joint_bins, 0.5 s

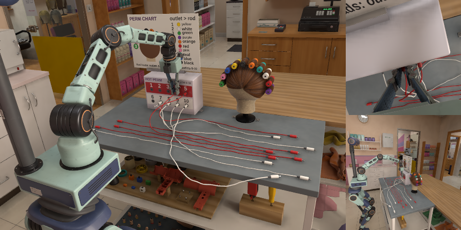R joints -14 53 -34 61 31 64 -17, 711 -23 141, 17 1 -99, 0 -100 -1, 13. Torso joints 318. Base. Camera -585 -711 702, 79 43 -43, 45 -89 -8

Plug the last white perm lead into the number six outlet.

126 125 125 131 130 130 126 40 128 128 128 128
